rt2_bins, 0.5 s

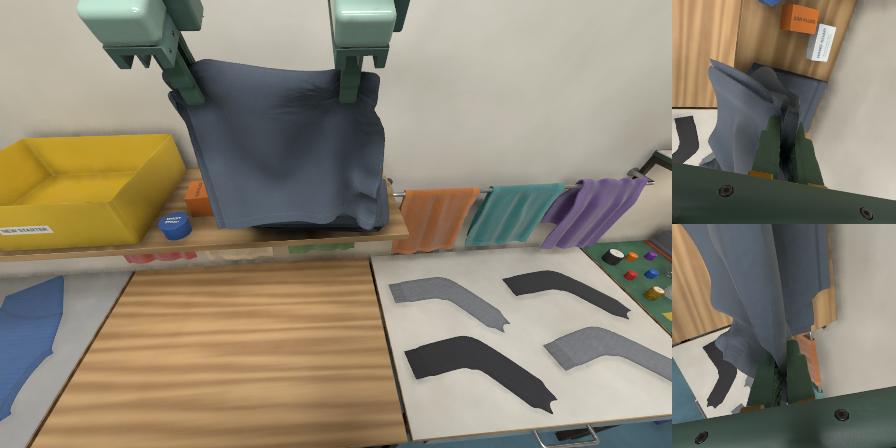R 461 -14 738, 48 4 -87, 87 8 49, 7. L 451 174 740, 48 4 -88, 87 8 48, 9. Base. Head 0 42. Camera 103 1 832, 74 0 -67, 0 -100 0

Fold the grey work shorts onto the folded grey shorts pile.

0 168 117 130 130 104 124 245 172 117 129 130 104 123 242 128 128 128 128 128
